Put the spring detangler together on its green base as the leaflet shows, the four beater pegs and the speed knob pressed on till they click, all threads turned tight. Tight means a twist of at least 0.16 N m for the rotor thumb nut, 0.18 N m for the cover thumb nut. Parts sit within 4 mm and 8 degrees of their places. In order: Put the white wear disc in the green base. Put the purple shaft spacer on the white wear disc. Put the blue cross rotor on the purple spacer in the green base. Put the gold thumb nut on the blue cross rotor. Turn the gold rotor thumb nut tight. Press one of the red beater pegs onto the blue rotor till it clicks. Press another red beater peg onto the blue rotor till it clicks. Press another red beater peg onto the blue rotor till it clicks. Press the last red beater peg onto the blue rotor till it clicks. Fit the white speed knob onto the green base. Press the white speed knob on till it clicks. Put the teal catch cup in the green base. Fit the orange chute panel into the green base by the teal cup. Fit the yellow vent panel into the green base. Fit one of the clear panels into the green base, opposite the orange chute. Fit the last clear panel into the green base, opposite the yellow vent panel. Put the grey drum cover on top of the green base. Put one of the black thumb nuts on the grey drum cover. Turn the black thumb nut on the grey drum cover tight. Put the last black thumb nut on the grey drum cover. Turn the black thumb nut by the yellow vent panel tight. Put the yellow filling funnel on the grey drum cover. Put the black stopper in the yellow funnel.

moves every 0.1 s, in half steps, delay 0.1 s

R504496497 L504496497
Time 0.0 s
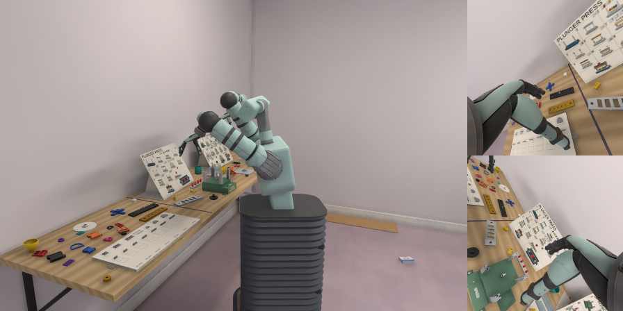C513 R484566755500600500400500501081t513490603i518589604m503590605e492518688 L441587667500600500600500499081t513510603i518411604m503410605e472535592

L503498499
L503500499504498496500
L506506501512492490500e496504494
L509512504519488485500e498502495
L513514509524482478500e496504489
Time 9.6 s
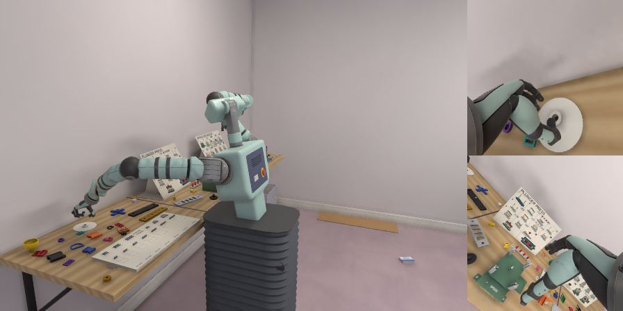C513 R492566744500600500408501540081t513490603i518589604m503590605e474517680 L320656611497597525599500512024t513486590i513435591m505464562e397581562

L503540499
L504528500
L503512499
hold
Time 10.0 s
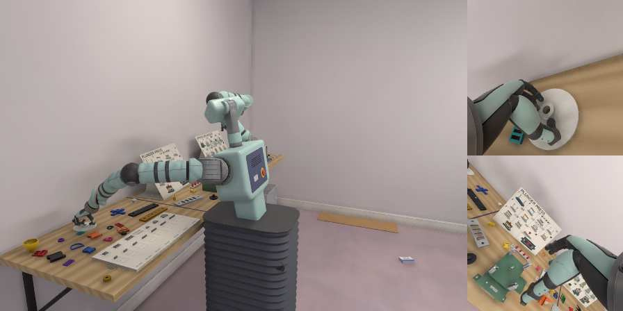C513 R492566744500600500408501540081t513490603i518589604m503590605e474517680 L319665611497596526599499512025t513486590i513435591m505464562e396585564

hold
hold
Lt501496500i501505500
hold
hold
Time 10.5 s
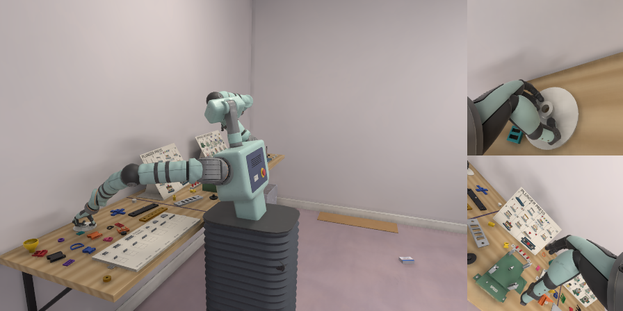C513 R492566744500600500408501540081t513490603i518589604m503590605e474517680 L319665611497596526599500512022t513485590i514437591m505464562e396586564

Lt500498500i500505500
hold
Lt500499500i500504500
Lt500497500i500504500
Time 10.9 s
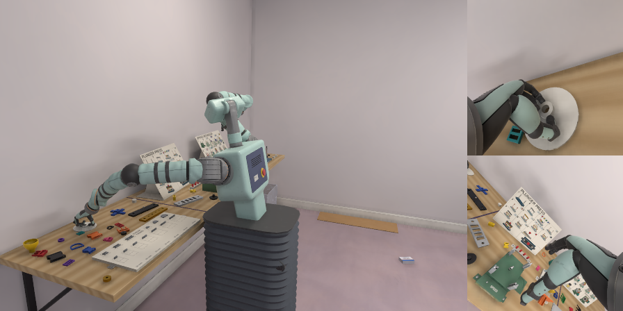C513 R492566744500600500408501540081t513490603i518589604m503590605e474517680 L319665611497596526599500512016t514482590i514442591m505464562e396586564

Lt500496500i500504500
Lt501496500i500500501
Lt500499499i500502499
Lt500496498i501505497m500500498
Lt500494497i501508496m500500497
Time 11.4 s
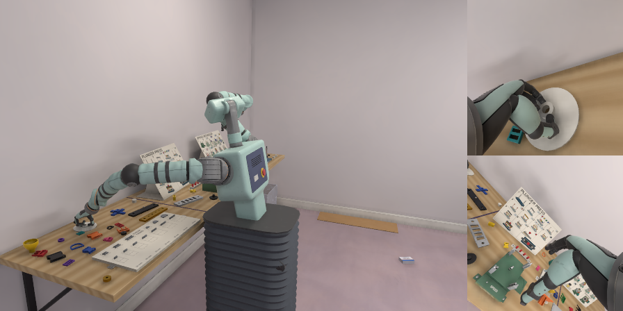C513 R492566744500600500408501540081t513490603i518589604m503590605e474517680 L319665611497596526599500512013t514479591i514444592m505464562e396586564

Li501507497
L504496500t501493498i502508497m500500497
Lm500500497
hold
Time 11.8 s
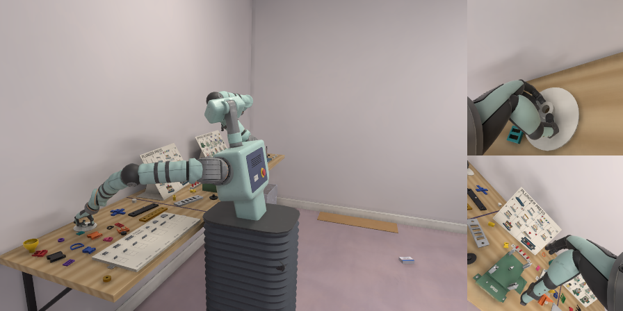C513 R492566744500600500408501540081t513490603i518589604m503590605e474517680 L319665611497596526599500512012t515479590i515444591m505463558e396586564

Li501509497m500500497
L503490499
L503478499
L504462500m500500498
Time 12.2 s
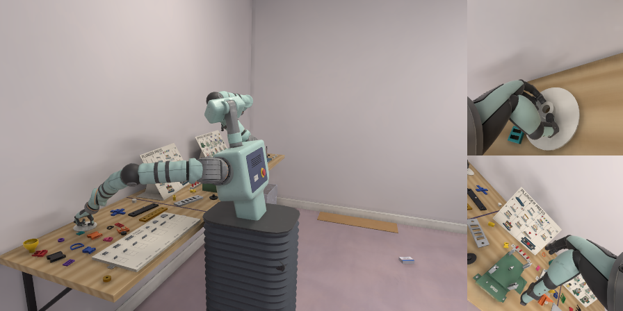C513 R492566744500600500408501540081t513490603i518589604m503590605e474517680 L319664611497596526599500512012t515478591i515445592m505463555e396585564

L504446500
L507434504
L513428506t500493497m500499499
L522434518
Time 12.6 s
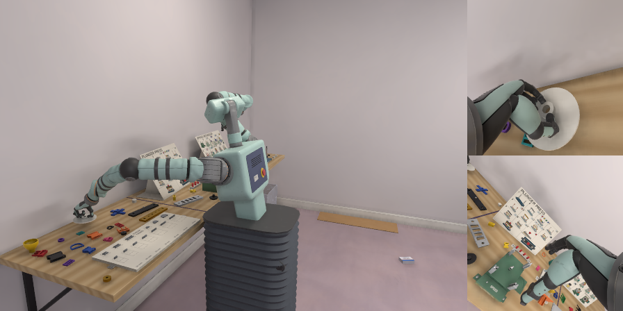C513 R492566744500600500408501540081t513490603i518589604m503590605e474517680 L320651612497596526599500512012t515478591i515445592m505463554e397576560

L535444533e504456504
L542454541
L544462542498500499500
L540470536
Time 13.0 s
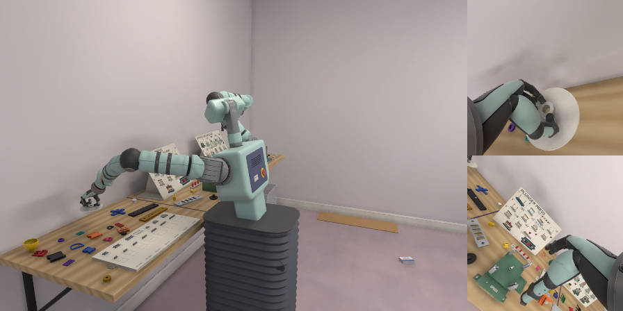C513 R492566744500600500408501540081t513490603i518589604m503590605e474517680 L327642619497596526599500512013t515478591i515445592m505463553e398569560

L530478526
L517486515
L508492506
hold
